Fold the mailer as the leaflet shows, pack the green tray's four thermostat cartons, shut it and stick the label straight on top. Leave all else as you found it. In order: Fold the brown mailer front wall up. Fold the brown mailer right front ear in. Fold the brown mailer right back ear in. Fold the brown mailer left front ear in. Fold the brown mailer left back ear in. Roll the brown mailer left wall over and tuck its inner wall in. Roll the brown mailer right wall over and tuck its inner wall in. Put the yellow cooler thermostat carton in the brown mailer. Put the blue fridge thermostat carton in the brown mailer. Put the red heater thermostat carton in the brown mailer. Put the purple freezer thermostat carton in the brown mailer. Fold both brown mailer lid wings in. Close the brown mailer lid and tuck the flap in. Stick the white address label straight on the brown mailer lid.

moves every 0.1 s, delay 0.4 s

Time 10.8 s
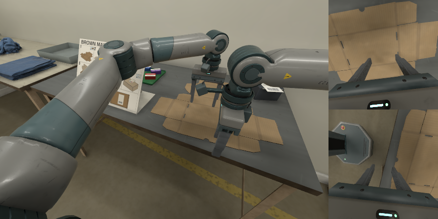C540 R541601317500600500534500594064e620531289 L542604380500600500406500534090e461543354 E520539

R501523503 L500519499500499500500
R501515503 L499516499
R502508505 L499511499
R503503508 L499511499499500500500
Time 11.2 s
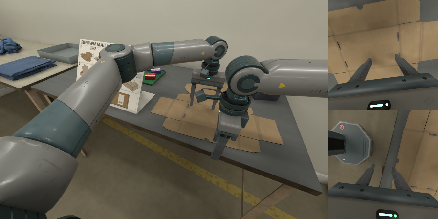C540 R541607318500600500534500594064e621535290 L542610379500600500406500534090e461546354 E520539

R503501508
hold
hold
R501500504
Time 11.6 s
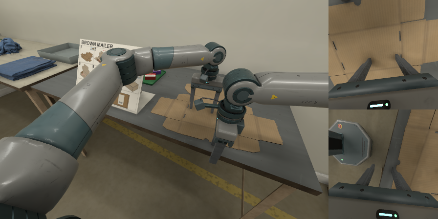C540 R542614319499600500534500594064e622539291 L543613380500600501406500534090e461548355 E520539

R501496504
R501491504
R501485505
R502479506
